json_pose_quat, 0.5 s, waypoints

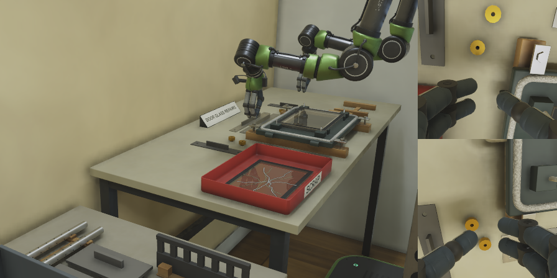R 496 -251 124, 6 17 -98, -4 98 17, 20, tips 0 -18 145, 12 19 146, -12 18 146. L 495 240 124, 0 -4 -100, 1 -100 4, 19, tips 0 18 144, 12 -19 146, -12 -19 146. Base. Camera -204 1729 578, 48 -81 -32, -86 -52 2
{"right": {"position": [0.496, -0.251, 0.124], "rotation": [0.034, -0.017, 0.996, 0.087], "gripper": 0.020, "thumb": [0.000, -0.018, 0.145], "index": [0.012, 0.019, 0.146], "middle": [-0.012, 0.018, 0.146]}, "left": {"position": [0.495, 0.240, 0.124], "rotation": [0.019, 1.000, 0.004, -0.002], "gripper": 0.019, "thumb": [0.000, 0.018, 0.144], "index": [0.012, -0.019, 0.146], "middle": [-0.012, -0.019, 0.146]}, "base": [0.000, 0.000, 0.000]}

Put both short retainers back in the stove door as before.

{"right": {"position": [0.575, -0.330, 0.093], "rotation": [0.005, -0.003, 0.998, 0.058], "gripper": 0.006, "thumb": [0.000, -0.018, 0.146], "index": [0.012, 0.016, 0.146], "middle": [-0.012, 0.017, 0.146]}, "left": {"position": [0.574, 0.321, 0.093], "rotation": [-0.042, 0.999, 0.001, 0.001], "gripper": 0.005, "thumb": [0.000, 0.018, 0.145], "index": [0.012, -0.017, 0.146], "middle": [-0.012, -0.016, 0.147]}}
